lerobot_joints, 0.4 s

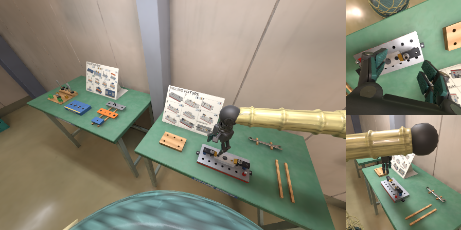R joints 99 46 69 128 -94 -75 128, 563 -122 1031, 1 0 -100, 73 68 1, 80. Torso joints 790. Base. Camera 130 19 1642, 69 17 -70, 24 -97 0
{"j1.pos": 99.4, "j2.pos": 46.3, "j3.pos": 69.3, "j4.pos": 127.9, "j5.pos": -93.9, "j6.pos": -74.9, "j7.pos": 128.0, "grip.pos": 72, "t1.pos": 790.5, "forward.pos": 0.0, "left.pos": 0.0, "turn_left.pos": 0.0}

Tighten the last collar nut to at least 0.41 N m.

{"j1.pos": 102.0, "j2.pos": 47.4, "j3.pos": 70.7, "j4.pos": 129.8, "j5.pos": -90.7, "j6.pos": -76.7, "j7.pos": 128.1, "grip.pos": 72, "t1.pos": 792.5, "forward.pos": 0.1, "left.pos": 0.0, "turn_left.pos": 0.0}
